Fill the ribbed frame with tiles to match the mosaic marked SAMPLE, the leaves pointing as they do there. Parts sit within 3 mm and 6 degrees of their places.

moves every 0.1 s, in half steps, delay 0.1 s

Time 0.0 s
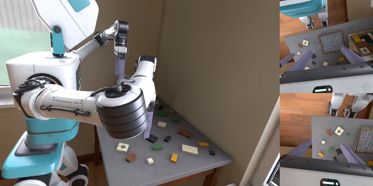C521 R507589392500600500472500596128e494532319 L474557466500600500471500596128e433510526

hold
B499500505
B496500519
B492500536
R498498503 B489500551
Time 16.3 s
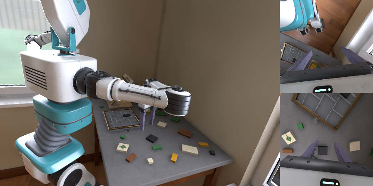C521 R522624444500600501568499574070e535548374 L388571507500600500416500554128e319526526

R537516450498486499500
R522516475498492499500
R507512490
R501508498
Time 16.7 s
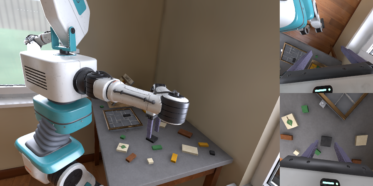C521 R529627435500600500560500580070e529549360 L388570507500600500416500554128e319526526

hold
hold
hold
R500514500
R498526501500502500500
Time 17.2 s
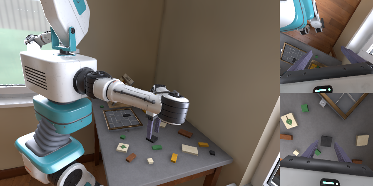C521 R529628435500600500560500580070e529549360 L388571507500600500416500554128e319526526

R498526499
R499520498
hold
hold
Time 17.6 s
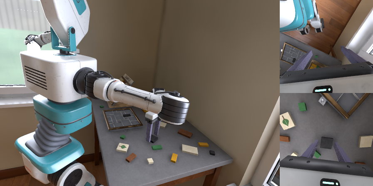C521 R528633434500600500561500579070e530549361 L388570507500600500416500554128e319526526

R501500502500500500472
hold
hold
hold
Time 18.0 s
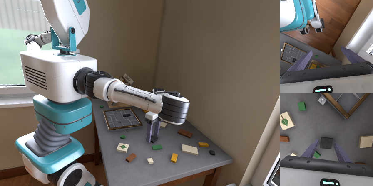C521 R528633435500600500561500579070e530549362 L388571507500600500416500554128e319526526

hold
hold
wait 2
R497482503500498500500
R492466507500494500500
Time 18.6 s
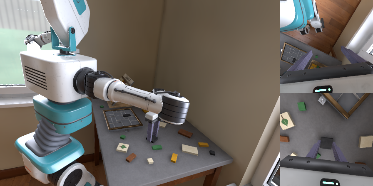C521 R528633435500600500561500579051e530549362 L388571507500600500416500554128e319526526

R478460519500488500500
R460464535500478500500
R436470558500464500500
R414476577500454500500e538490601 Le502500499
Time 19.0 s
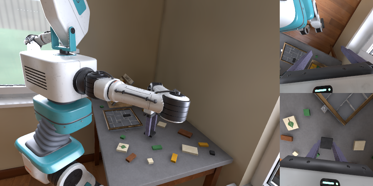C521 R523626439500600500553500585051e532549365 L388570507500600500416500554128e319526526

R406486584500448500500e534488625
R406496586500446500500e525490630
R404502584501448502500e511496638
R406500584501448502500e496498638
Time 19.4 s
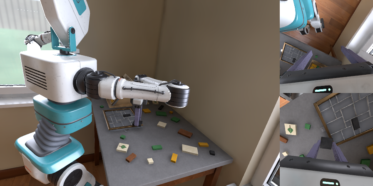C521 R506622454501600499522500598051e539547392 L388570507500600500416500554128e319526526

R404500584501448502500e481496637 Le498498499
R407502581502450501500e470498627
R427508565502460501500
R452514543502472501500
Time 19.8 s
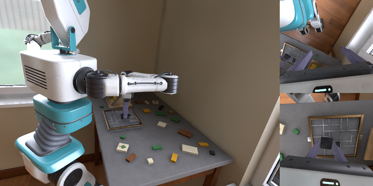C521 R485623473501600499482501598051e535546423 L388571507500600500416500554128e319525525

R475514522502486501500
R492508509
R499506502500498500500
hold
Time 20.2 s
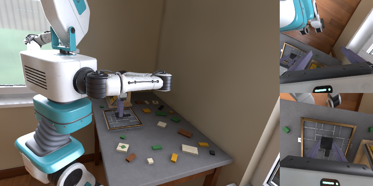C521 R476625481500600500465500593051e531548432 L388570507500600500416500554128e319526525

R502502499500500500500
R502502499
hold
hold
